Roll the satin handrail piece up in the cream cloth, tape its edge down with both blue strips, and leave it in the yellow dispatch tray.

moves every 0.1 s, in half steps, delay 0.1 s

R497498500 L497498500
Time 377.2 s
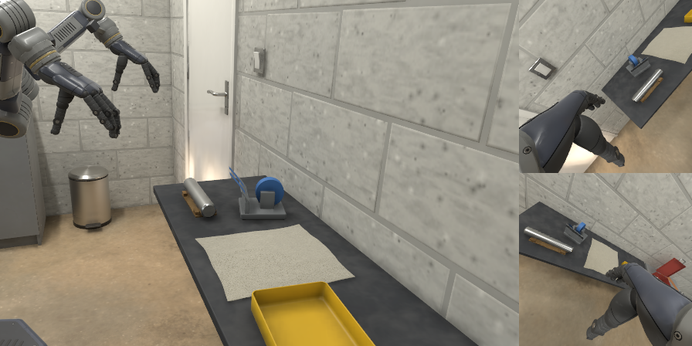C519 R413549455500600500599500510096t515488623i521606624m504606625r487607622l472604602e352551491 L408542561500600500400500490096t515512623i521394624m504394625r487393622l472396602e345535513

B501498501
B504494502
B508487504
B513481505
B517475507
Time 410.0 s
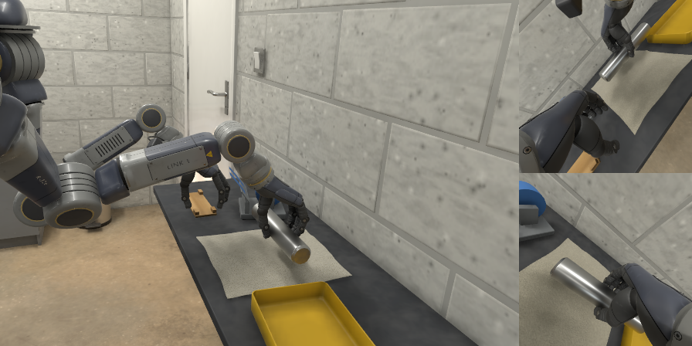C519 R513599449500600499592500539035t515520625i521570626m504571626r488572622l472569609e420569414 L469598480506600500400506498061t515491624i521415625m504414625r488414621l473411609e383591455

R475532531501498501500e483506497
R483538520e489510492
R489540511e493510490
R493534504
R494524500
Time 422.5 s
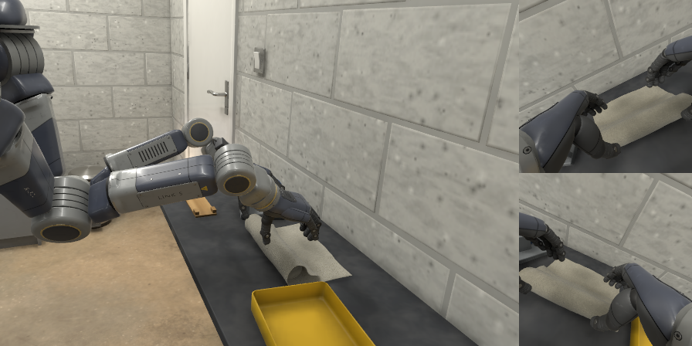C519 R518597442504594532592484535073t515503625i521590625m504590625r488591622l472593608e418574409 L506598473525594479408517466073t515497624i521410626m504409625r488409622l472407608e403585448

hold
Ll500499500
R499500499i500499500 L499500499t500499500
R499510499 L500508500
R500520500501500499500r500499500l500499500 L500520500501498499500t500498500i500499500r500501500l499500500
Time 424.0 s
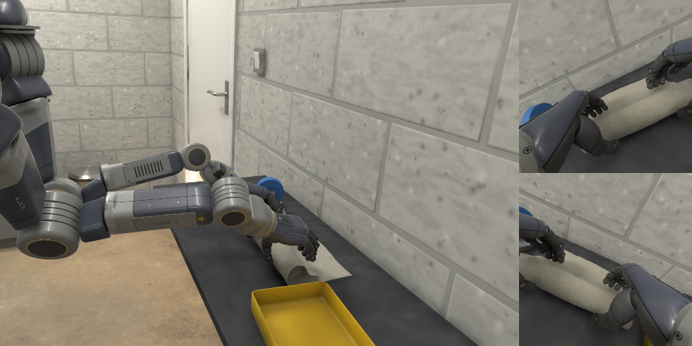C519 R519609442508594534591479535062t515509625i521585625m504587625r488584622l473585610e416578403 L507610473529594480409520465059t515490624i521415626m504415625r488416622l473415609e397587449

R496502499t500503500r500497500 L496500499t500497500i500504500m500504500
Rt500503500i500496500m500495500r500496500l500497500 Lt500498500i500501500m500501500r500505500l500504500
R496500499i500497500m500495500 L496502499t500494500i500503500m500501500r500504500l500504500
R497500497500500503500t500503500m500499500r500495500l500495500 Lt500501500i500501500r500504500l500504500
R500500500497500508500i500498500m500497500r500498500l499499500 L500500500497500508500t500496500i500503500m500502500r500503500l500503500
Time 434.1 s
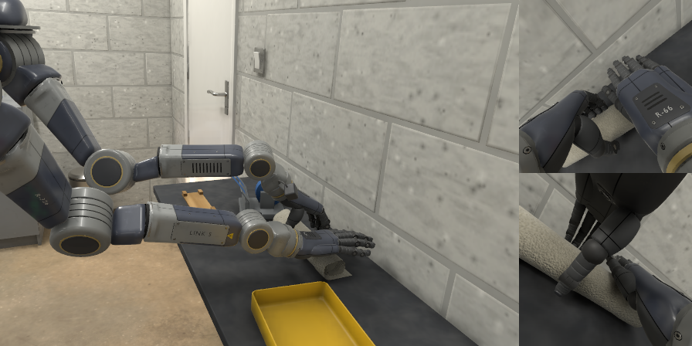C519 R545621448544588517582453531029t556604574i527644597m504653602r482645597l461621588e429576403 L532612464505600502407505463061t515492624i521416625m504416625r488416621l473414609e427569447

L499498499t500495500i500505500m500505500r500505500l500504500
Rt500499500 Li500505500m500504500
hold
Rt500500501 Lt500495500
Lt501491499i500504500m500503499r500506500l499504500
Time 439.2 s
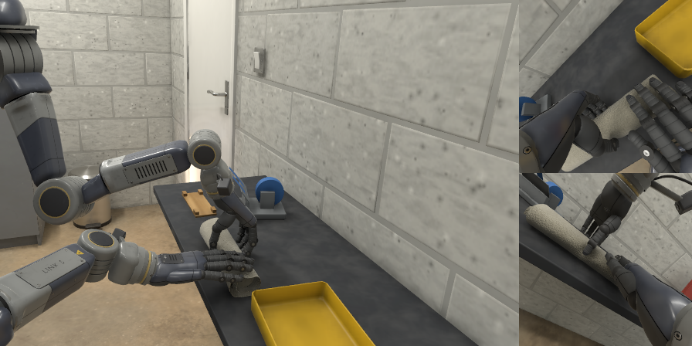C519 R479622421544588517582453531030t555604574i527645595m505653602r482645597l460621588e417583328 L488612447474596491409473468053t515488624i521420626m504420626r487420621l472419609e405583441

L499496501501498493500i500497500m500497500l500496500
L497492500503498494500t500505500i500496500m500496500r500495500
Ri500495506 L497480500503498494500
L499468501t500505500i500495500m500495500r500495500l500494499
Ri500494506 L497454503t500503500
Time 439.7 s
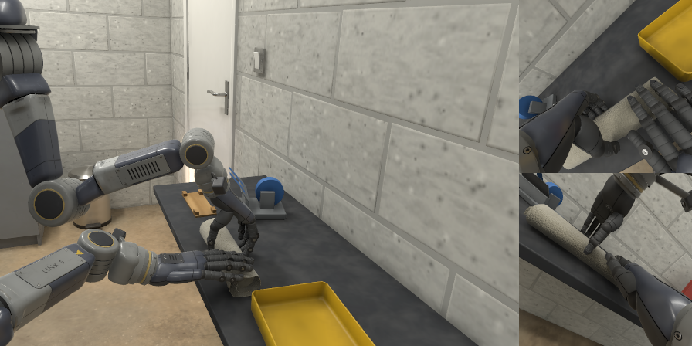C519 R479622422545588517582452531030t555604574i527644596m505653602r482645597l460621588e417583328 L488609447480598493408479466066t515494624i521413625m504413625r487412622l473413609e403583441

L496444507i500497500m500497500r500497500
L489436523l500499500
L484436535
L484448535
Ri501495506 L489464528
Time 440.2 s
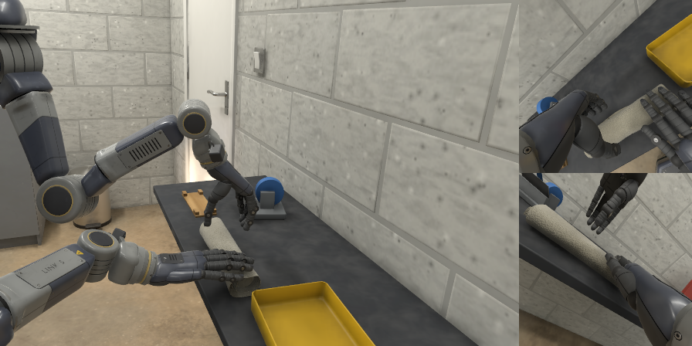C519 R479622422545588517582452531029t555604574i526644596m504653602r482645597l460621588e417583328 L486593452481598493408479466072t515497624i521410626m504410625r487409622l473408608e409581440

L493482516
hold
Ri501494506
hold
hold
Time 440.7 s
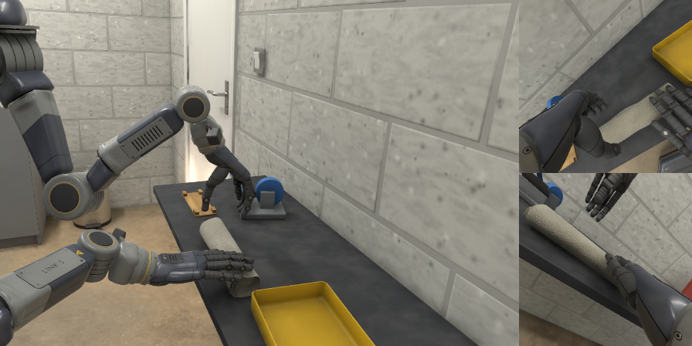C519 R479622422545588517582452531029t555604574i527644597m504653602r482645597l460621588e417583328 L485590455480598493408479466072t515497624i521410626m504410625r487409622l473408608e410580441

Ri500494506
L499500501
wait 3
Lt500501500i499498500m500502500
Lt500505500i498494500m500516495r500511499l500503501
Lt500510500i496489500m501535479r501532488l503525502
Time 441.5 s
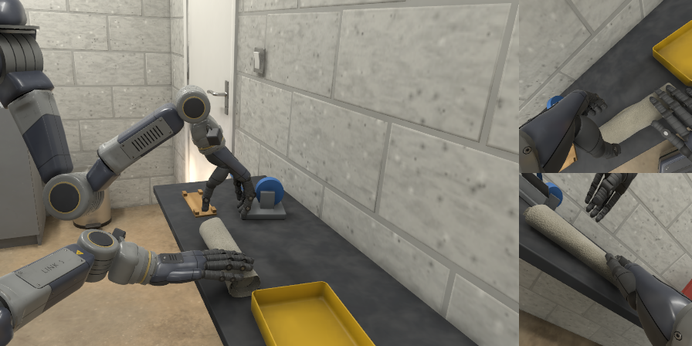C519 R479622422545588517582452531029t555604574i527643597m504653602r482645597l460621588e417583328 L485590455480598493408479466072t515498624i520407626m504415624r487412621l473408608e410580441

L499498501t500513499i495488498m502541458r502547465l506549486
Lt500510498i496492498m502528457r503537451l506547462
Ri500495506 Ll503525452
Lr501503483l500504470
Ll499497489
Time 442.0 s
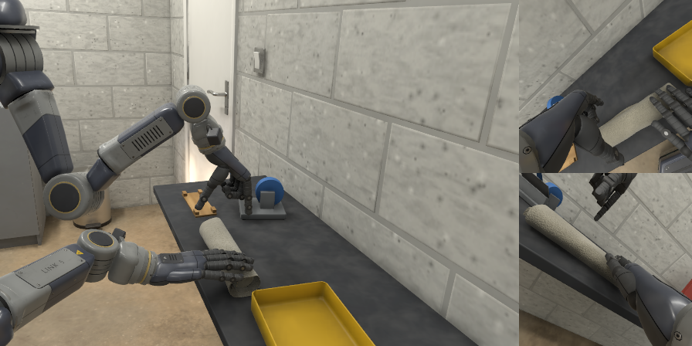C519 R479622422545588517582452531029t555604574i527644597m504653602r482645597l460621588e417583328 L485590455480598493408479466071t515512623i515395624m506457576r490460572l479462567e410580441

Lm500500499r500499495l500499496
hold
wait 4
Ri500494506
hold
hold
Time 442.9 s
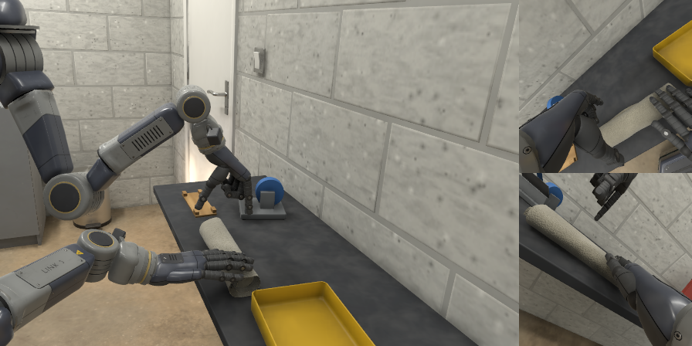C519 R479622422545588517582452531029t555604574i527644597m504653602r482645597l460621588e417583328 L485590455480598493408479466071t515512623i515394624m506457574r490459566l478461560e410580441

Ri500494505
hold
hold
hold
Ri500494506
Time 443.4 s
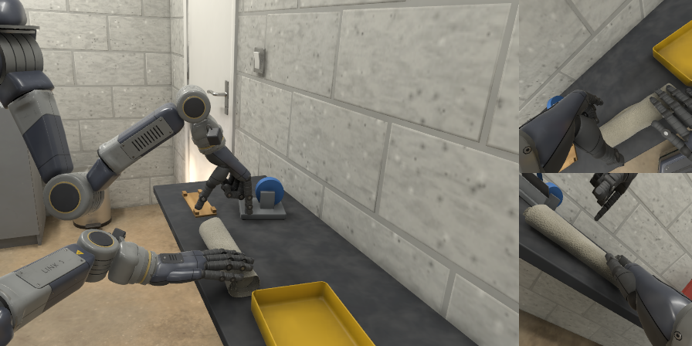C519 R479622422545588517582452531029t555604574i527643596m504653602r482645597l460621588e417583328 L485590455480598493408479466071t515512623i515394624m506457574r490459566l478461560e410580441

Ri500494507
hold
hold
Ri500495506
hold
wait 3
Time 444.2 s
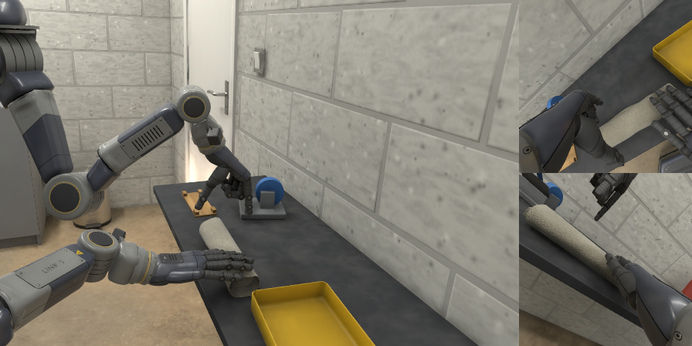C519 R479622422545588517582452531029t555604574i527644597m504653602r482645597l460621588e417583328 L485590455480598493408479466071t515512623i515394624m506457574r490459566l478461560e410580441

hold
hold
Ri500494506
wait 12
Ri500495506
hold
hold
hold
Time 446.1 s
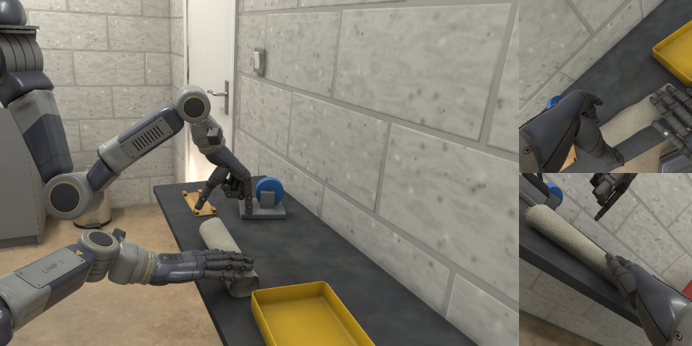C519 R479622422545588517582452531029t555604574i527644597m504653602r482645597l460621588e417583328 L485590455480598493408479466071t515512623i515394624m506457574r490459566l478461560e410580441

hold
hold
hold
hold
hold
Ri500494506
hold
Ri500494505
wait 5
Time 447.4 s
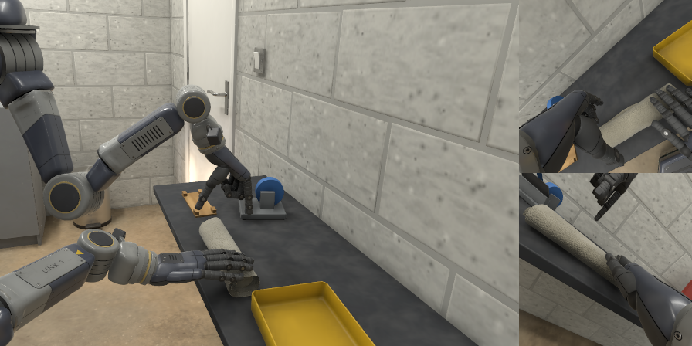C519 R479622422545588517582452531029t555604574i527643596m504653602r482645597l460621588e417583328 L485590455480598493408479466071t515512623i515394624m506457574r490459566l478461560e410580441

Ri500495506
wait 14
Ri499494507
hold
hold
Rl500499500
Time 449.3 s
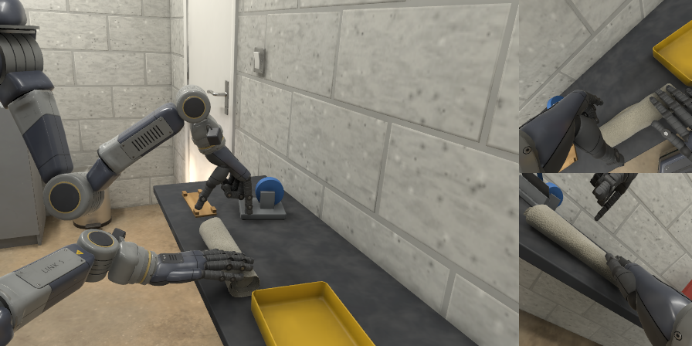C519 R479622422545588517582452531029t555604574i526644597m504653602r482645597l460621588e417583328 L485590455480598493408479466071t515512623i515394624m506457574r490459566l478461560e410580441

hold
Ri500494506 L497500503500496500500t500498501i500502501
Rl499504495 L497496508500488500500
R500504500 L496492516497478500500t500493501i500504501
R508504503 L496488527496462501500t500494501i500506501e514488489
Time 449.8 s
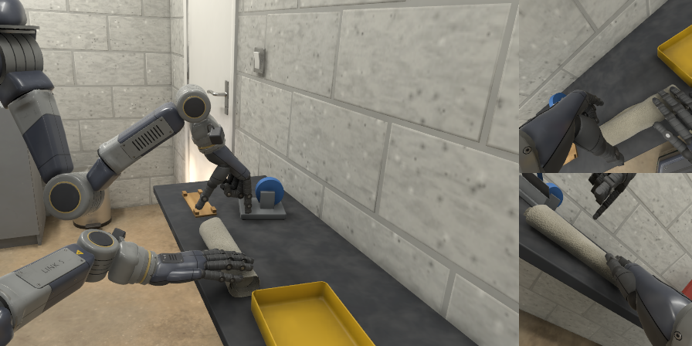C519 R479622422545588517582452531029t555604574i526643597m504653602r482645597l461620589e417583328 L485589457481598490412479458067t515509624i515397625m506457574r490459566l478461560e410580440

R517504506 L496484538494448503500t500493502i500507502m500500499l501500499
R530504513i500495505 L496482544494440503500t500487502i500514502m500500497r500500498l501500497
R541502518i500496505e494514534 L493480547494436503500t500492500i500508500m501500500r500501500l500500499
R548502520 L493480547494434503500t500494499i500507499m500500501r500500501
R551500520i501498503 L493480544496436504500t500497498i500505498l500500501
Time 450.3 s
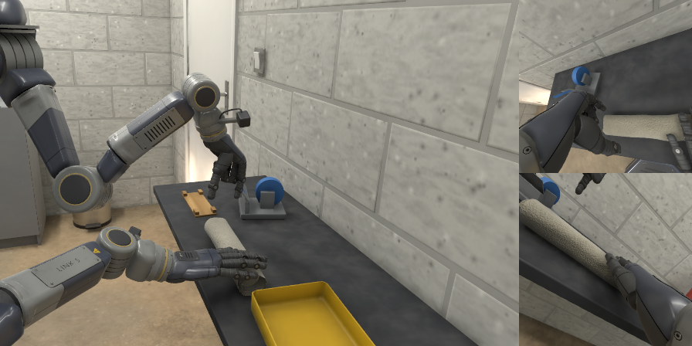C519 R488622425544588517582453531027t555605573i526641600m504653602r482645597l460620588e415586335 L484584468489596475449473418047t515496625i515411626m506457574r490460565l479461559e417574438

R551502520t501499501i501498501 L493480544496436504500t500492499i500509499e537466486
R552504521i500499500 L494480545494436503500t500490500i500511500e541452467
R552504521t501498503i500501499 L493482544494436503500t500489500i500507500e542440460
R551504520i500501498 L493482544494436503500t500490500i500508500e541434465
R549504518t502498503i500502497 L491486542494436503500t500491500i500505500e540430472
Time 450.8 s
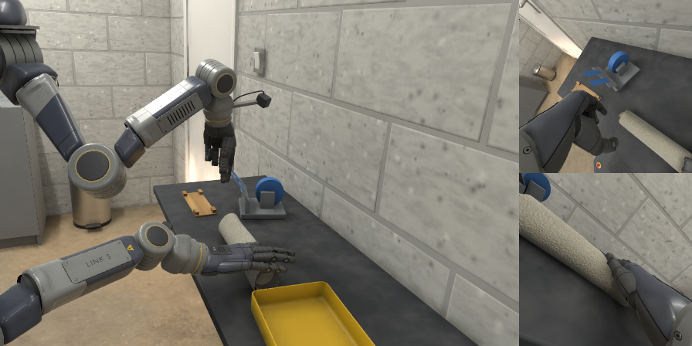C519 R501621431544588517583453531027t555605573i527640601m504653602r482645597l460620588e410590349 L483579479502595468501468405029t515484624i515423625m506457574r490460566l479461559e426564433

R549502518i500502497 L490490541497436503500t500498500i500505500e538430479
R552502518i500503496 L493494541501436501500t500497500i499504500e535430484
R554502517 L493498541501436501500t501497499i500504499e533432493
R555502518t501499501 L493500541500436500500t501489498i501511498m500500498r500500497l500500498e533434504
R554500520t500499501 L493498541500436500500t500497500i500503500m500499500r500500499l501500500e528452520
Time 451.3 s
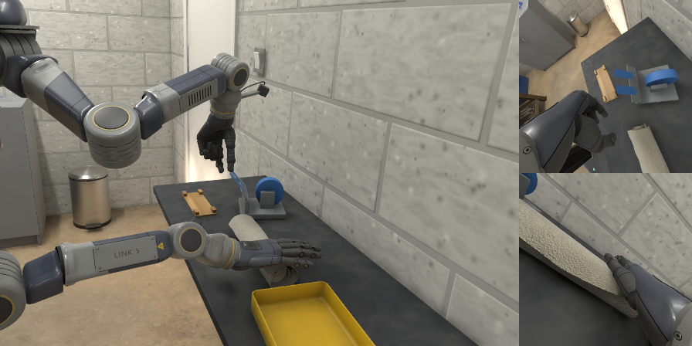C519 R515621436544588517583453531030t556603575i527643597m504653602r482645597l460621588e406590374 L482578491520594472556466425018t515477624i515430625m506457574r490460566l479461559e436545427

R551500517 L491498540500436500500t500492499i501508499m500500498r500500498l500500499e527456527
R547500516t499500500 L491500540501434501500t499505501i499495501m500500501r500500502l500500501e525458531
R534500511t500500499 L494500540501434501500e524470541
R521502507t500501499l500502497 L496498538500436500500m500500502e523464542
R511504503 L494498537500438500500e521460544
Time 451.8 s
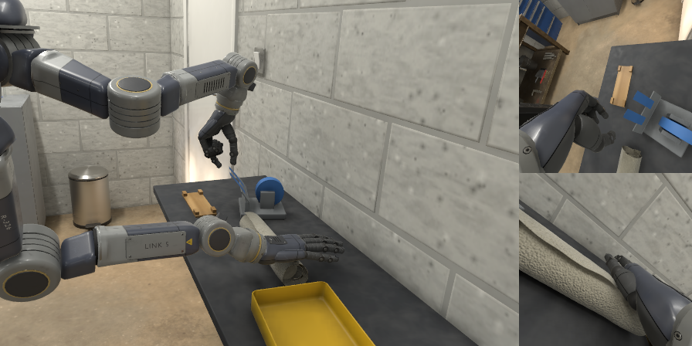C519 R527620441544588517583453531030t555603575i527643597m504653602r482645597l460621588e413587388 L481578502532594490590466472016t515475624i515431625m506457574r490460566l479461559e444533435

L494500534501444499500e517472542
L497500525501458499500
L497498514500474500500
Rt500500499 L497498506500488500500
hold
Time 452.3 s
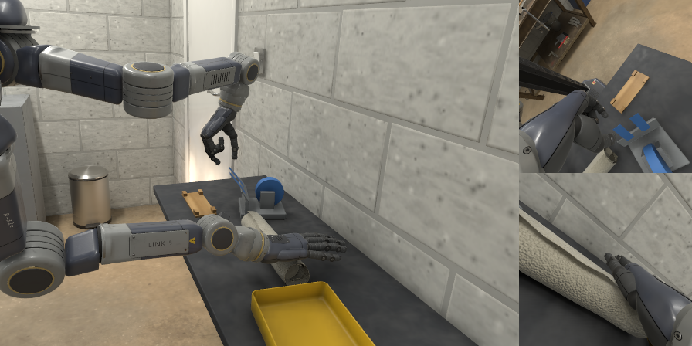C519 R528620441544588517583453531029t556604575i527643597m504653602r482645597l461621588e414586389 L480578510534594503594466509018t514477624i515430625m506457574r490460566l479461559e448526445

hold
hold
L500500500
Lt501498500i500502500
Rt500500501 L501506499t501495499i500503499m500500499r500500499
L504516499t501498500i500501500m500499500r499500500
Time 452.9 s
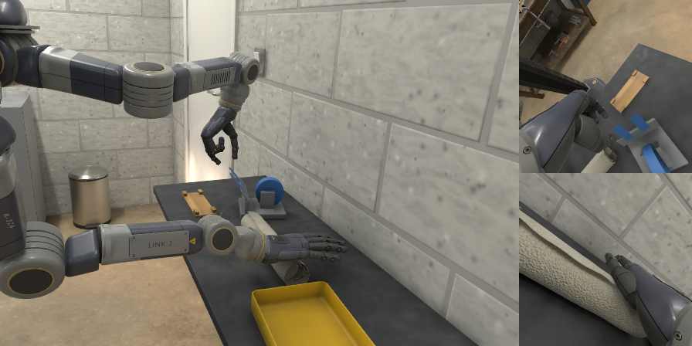C519 R528620441544588517583453531029t556604574i527643597m504653602r482645597l461621588e414586389 L481578510534594503594466509018t515477624i515431625m506457574r490460566l479461559e448526445

L508528500t500499500i500501500
Rt499500500 L511536500t500497500i500503500m500500498r500500498l500500499
L513536499t500497500i500504500m500500501r501500500l501500500
Rt499500500 L513534499m500501500
L507524499t500500501i499500500m500500501r500500501l500500501
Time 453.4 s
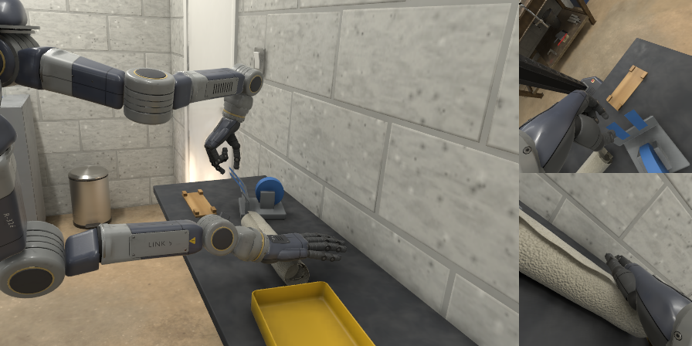C519 R528620441544588517583453531029t555604574i527643597m504653602r482645597l461621588e414586389 L483585510534594504594466509011t515472624i515434625m506456573r490460565l479461559e447530446

L503514500t500498500i500502500
L501506501t500499500i500501500
L500502500
hold
Rt501500500 Lt500498500i500502500
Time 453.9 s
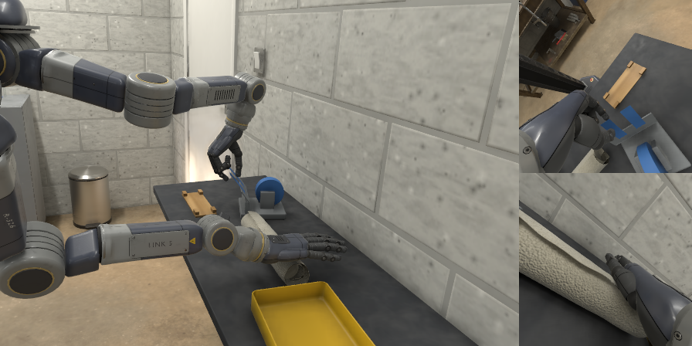C519 R528620441544588517583453531029t555604574i527643597m504653602r482645597l461621588e414586389 L485589510534594503594466509009t515470624i515436625m506457574r490460566l478461560e447531448

Lt499496500i500504500
Lt499496500i500504500
Lt500496500i501504500
Lt500496500i500504500
Lt500496500i500504500
Lt500496500i500504500
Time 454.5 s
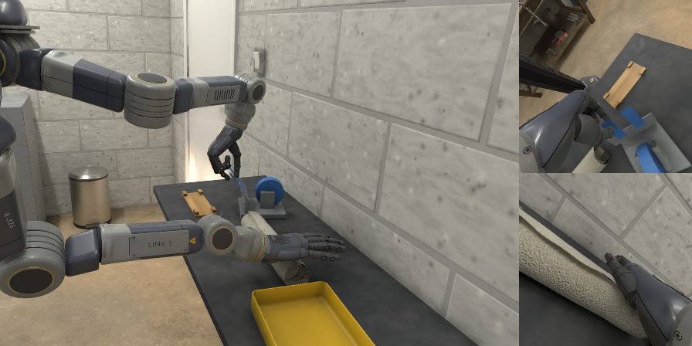C519 R528620441544588517583453531029t556604574i527643597m504653602r482645597l461621588e414586389 L485589510534594503594466509001t515465624i516441625m506457574r490460566l478461560e447531448

Lt500496500i501505500
Lt500496500i501505500
Lt500496500i501505500
Rt499500500 Lt500495500i501505499
Lt500493499i501506498
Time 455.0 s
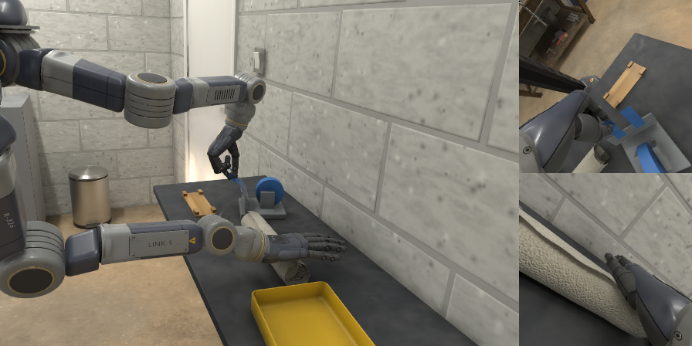C519 R528620441544588517583453531029t556604574i527643597m504653602r482645597l461621588e414586389 L485589510534594503594466509000t515461625i517447626m506457574r490460566l478461560e447531448

Lt500494499i500503499
Lt500493498i500507498r500500499l501500499
Lt500491497i501509497m500500497r500500497l501500497
Rt501500500 Lt501491497
Lm500500497r500500497l500500497
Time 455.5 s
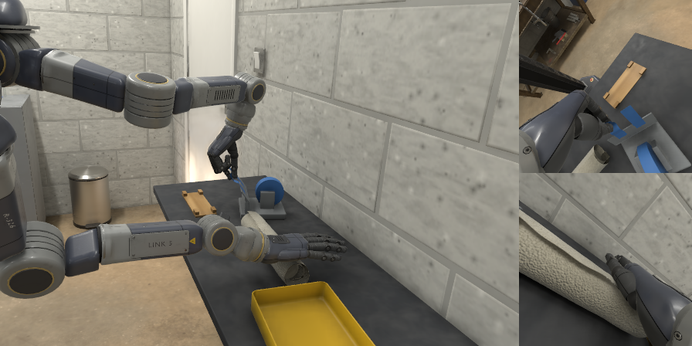C519 R528620441544588517583453531029t555604574i527643597m504653602r482645597l461621588e414586389 L485589510534594503594466509000t515460625i516447626m506456572r490460564l479461558e447531448

Rt501499500 Lm500500497r500500497l500500498
Lm500500497l500499498
Lm500500497r500499498l500499498
Rt500499500 Lm500500497r500499498
Rt498501500
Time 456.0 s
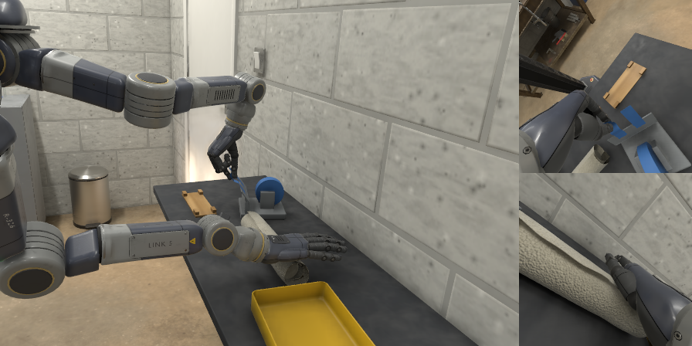C519 R528620441544588517583453531030t555603574i527643597m504653602r482645597l461621588e414586389 L485589510534594503594466509000t515460625i516447626m506456568r490459560l479460554e447531448

Rt496502500 L500498500r500499499
Rl500499500 L504496501
L510494501
Rt499500500 L514494500
Rl499504495 L517492500
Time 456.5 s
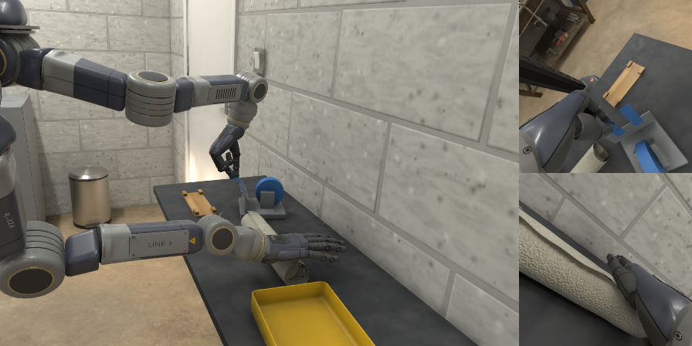C519 R528620441544588517583453531028t551605574i527643597m504653602r482645597l461618591e414586389 L486589510534594503594466509000t515460625i516447626m506456566r490458559l478460554e448531449

L520490500
L520490503
Rt499500500 L518490501
L518488501
L518484501
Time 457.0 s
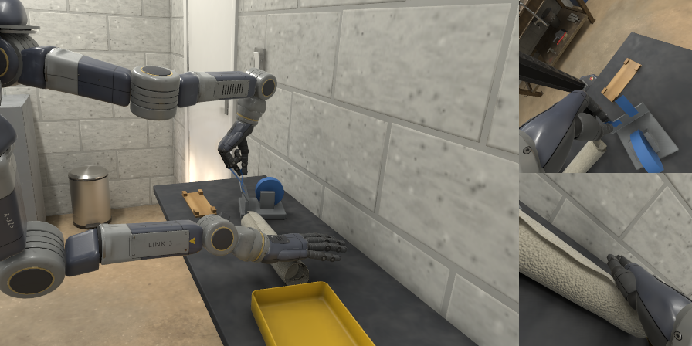C519 R528620441544588517583453531028t550605574i527643597m504653602r482645597l461620588e414586389 L492586511534594503594466509000t515460625i516446626m506456566r490458559l478460554e449529453

Rt499500501 L516472501e504476518
L513460501e504470516
L508456494500506500500
Rt501500500 L506458489501516501500
L503470480503536506500
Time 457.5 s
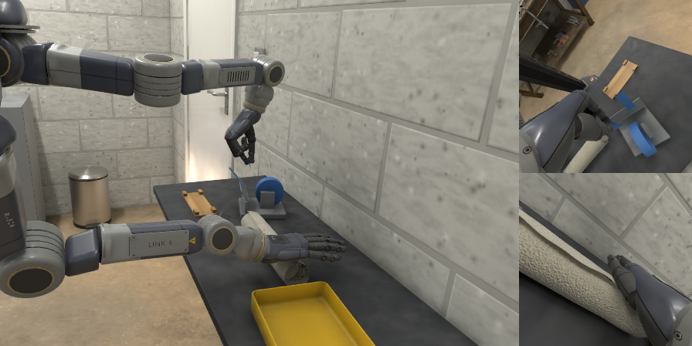C519 R528620441544588517583453531028t549605575i527643597m504653602r482645597l461621588e414586389 L496577510534594502594466506000t515460625i516446626m506456566r490458559l478460554e449523456

L499484470506554508500
Rt501500500 L497494463506566508500e490520442
L497498460507572507500e486522432
L497502458507574510500e480526432
L497502458508574511500e477528435
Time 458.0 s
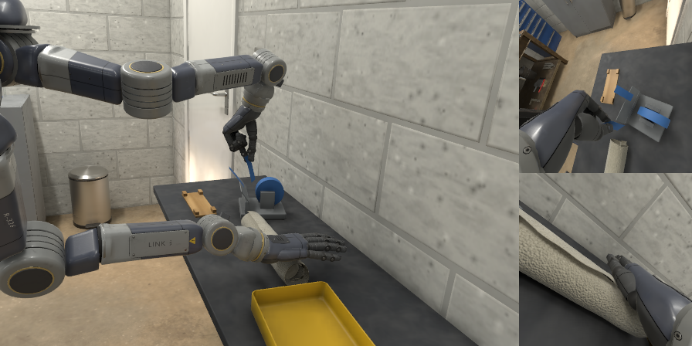C519 R528620441544588517583453531028t552605574i527643597m504653602r482645597l461621588e414586389 L496574501525596490584474452000t515460625i516447626m506456566r490458559l478460554e447526443

L497502458507574510500e473528436
L499502456507574510500e469528438
Rt500500499 L497502458508574508500e465528439
L497506458508574506500e460528441
L497510455508574503500
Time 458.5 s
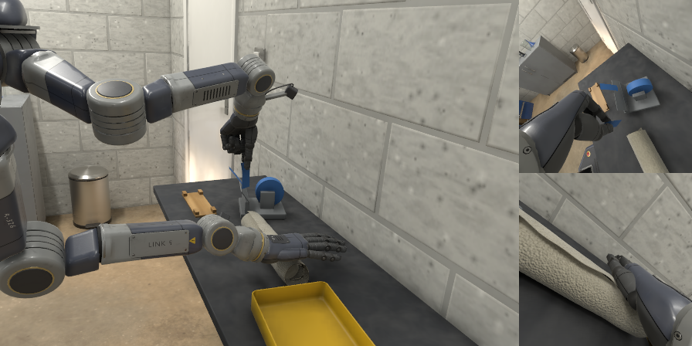C519 R528620441544588517583453531028t551605574i527643597m504653602r482645597l461621588e414586389 L495575489507599486533485407000t515460625i516447626m506456566r490458559l478460554e439533425

L496514456511574500500
Rt499500501 L494516458511574497500
L496518456510574496500e442534453
L494518455510574493500
L493518456510574493500
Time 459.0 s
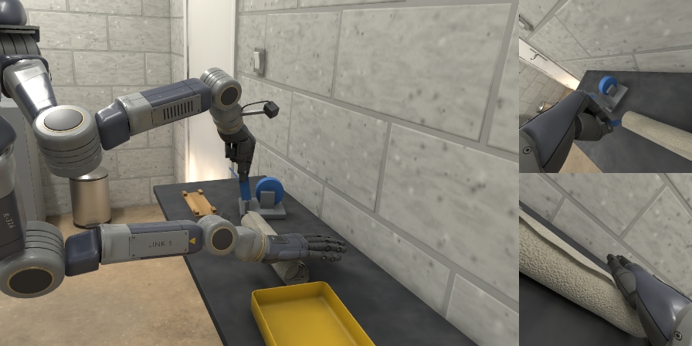C519 R528620441544588517583453531028t551605574i527643597m504653602r482645597l461621588e414586389 L494579477502600494463495407000t515460625i516447626m506456566r490458559l478460554e424543410

Rt501500500 L494518458511574494500
L494518458510574496500
L493522462510568496500e466532497
Rt499500500 L496526467510558496500e470532504
Rt499500500 L496534476506540497500e476532510
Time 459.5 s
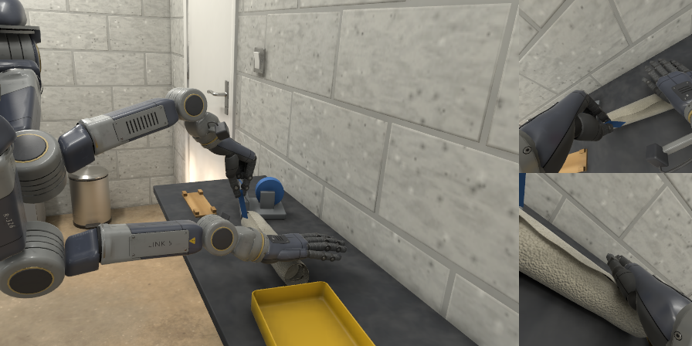C519 R528620441544588517583453531028t552605574i527643597m504653602r482645597l461621588e414586389 L492585466505600502413505451000t515460625i516447626m506456566r490458559l478460554e411553405

L497542486501522499500e483530511
L499536496500510500500e489522508
Rl500499500 L499526499e494512506
L499514499
hold
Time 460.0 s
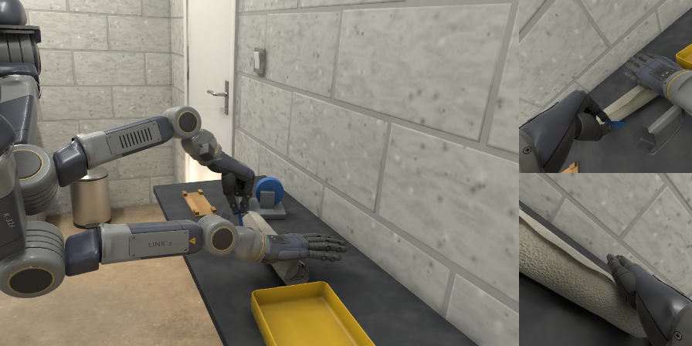C519 R528620441544588517583453531028t551605574i527643597m504653602r482645597l461620589e414586389 L492594464506600503407507465000t515460625i516447626m506456566r490458559l478460554e406560407

Rl499504495
hold
hold
L501500501503500500500
L507502501508500503500
L513506501516502507500
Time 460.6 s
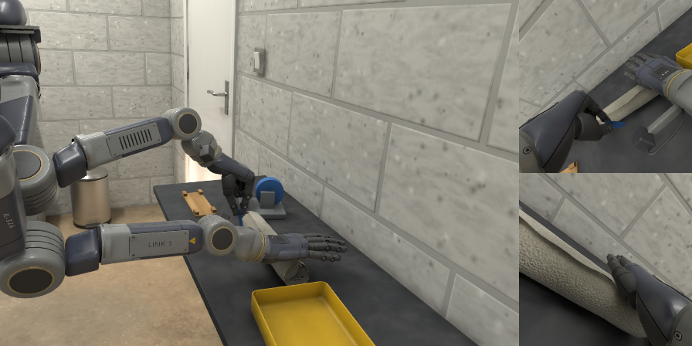C519 R528620441544588517583453531028t551605574i527643597m504653602r482645597l461620588e414586389 L492594464506600504407507465000t515460625i516447626m506456566r490458559l478460554e406560407

L517506503523504511500
L521506504521502510500
L525506506517502508500
L525506506510502510500
L525504508501500510500
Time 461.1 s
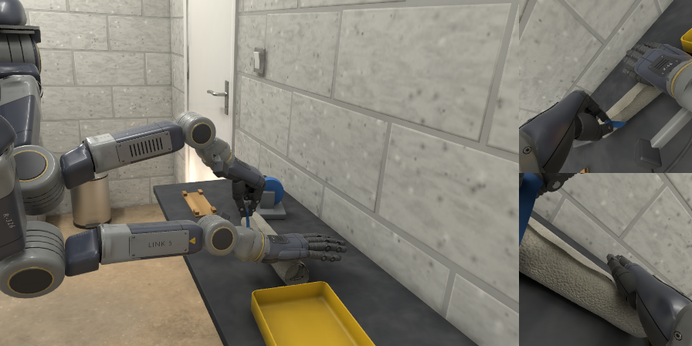C519 R528620441544588517583453531028t551605574i527643597m504653602r482645597l461621588e414586389 L498596466497598521405504468000t515460625i516447626m506456566r490458559l478460554e410560410

L525504511496500513500
L525506511494500517500e554466517
L524506510493500518500
L523508508492500520500
L520508508492500520500
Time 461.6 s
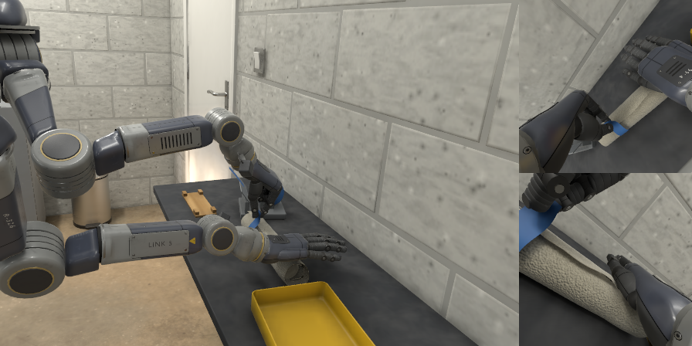C519 R528620441544588517583453531028t551605574i527643597m504653602r482645597l461621588e414586389 L505598468482597517406488468000t515460625i516447626m506456566r490458559l478460554e424552415

L516510507493500518500
L514512506493500518500
L514512506493500518500
L511512506493500513500
L507514504496500510500
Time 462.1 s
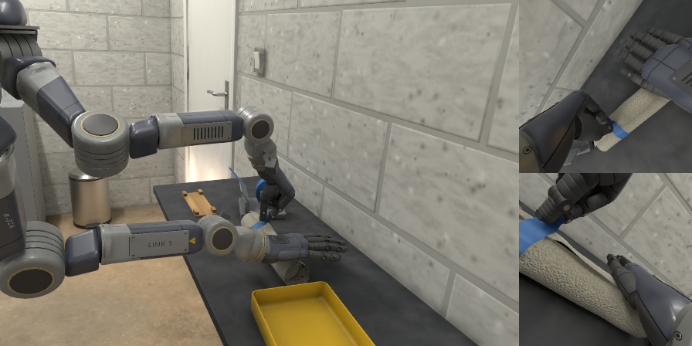C519 R528620441544588517583453531028t551605574i527643597m504653602r482645597l461621588e414586389 L509601470464593510410469470000t515460625i516447626m506456566r490458559l478460554e434546425

L503512500
L500508500
L500506500t500493498i501507498m500500501r500500501l500500501
L501506501t500496498i501504499m500500505r500500502l500500502
L504506501t500506499i500494499m500500506r500503504l500500503
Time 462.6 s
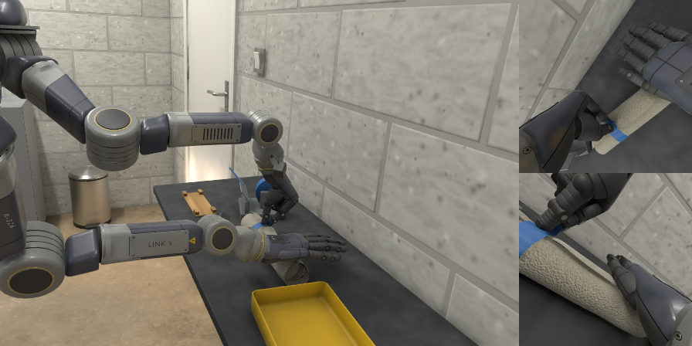C519 R528620441544588517583453531028t551605574i527643597m504653602r482645597l461621588e414586389 L510603470461592509411465470000t515460625i516447626m506456566r490458559l478460554e436546427

L506504503t500500499i500497500m500500506r500503504l500500503
L506504503t500506499i499490499m500500504r500502503
L506504503t500502499i499494499r500500502l500500502
L506504503t500510499i498487499r500498502l501501502
L506502503t501505499i499496500
